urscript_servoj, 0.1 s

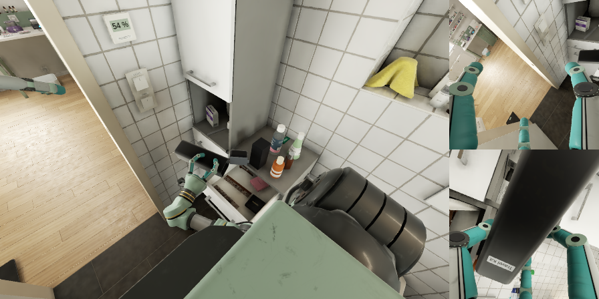R joints 11 2 -24 74 -56 -114 138, 475 -333 79, 34 -93 17, -12 13 98, 71, tips 0 -58 145, 30 21 145, -29 22 146. L joints 121 31 -91 115 -133 80 -53, 561 33 508, 75 -32 -57, -48 -86 -15, 142, tips 0 82 147, 71 -41 147, -71 -41 147. Torso joints 463. Camera 84 -54 664, 50 -47 -73, -68 -73 0
servoj([0.1962, 0.0290, -0.4123, 1.2960, -0.9708, -1.9976, 2.4007]) # right
rq_move(127) # right
set_thumb([0.000, -0.058, 0.145]) # right
set_index([0.030, 0.021, 0.145]) # right
set_middle([-0.029, 0.022, 0.146]) # right
servoj([2.1041, 0.5495, -1.5911, 2.0045, -2.3282, 1.3973, -0.9278]) # left
rq_move(0) # left
set_thumb([0.000, 0.082, 0.147]) # left
set_index([0.071, -0.041, 0.147]) # left
set_middle([-0.071, -0.041, 0.147]) # left
set_torso([0.463])

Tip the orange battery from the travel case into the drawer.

servoj([0.1706, 0.0312, -0.4140, 1.3998, -0.8706, -1.9815, 2.4518]) # right
rq_move(153) # right
set_thumb([0.000, -0.026, 0.141]) # right
set_index([0.016, 0.001, 0.138]) # right
set_middle([-0.012, -0.005, 0.135]) # right
